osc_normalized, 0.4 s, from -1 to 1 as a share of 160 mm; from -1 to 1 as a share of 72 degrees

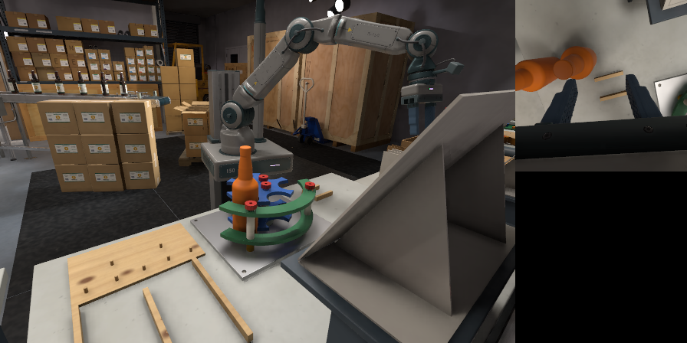R 608 366 329, 25 1 -97, 6 -100 1, 55. Base. Camera 1098 -338 470, -86 36 -36, 38 93 2

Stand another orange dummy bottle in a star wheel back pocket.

[0.083, 0.274, -0.136, -0.004, 0.003, 0.028, -0.01, 0.000, 0.000, 0.000]
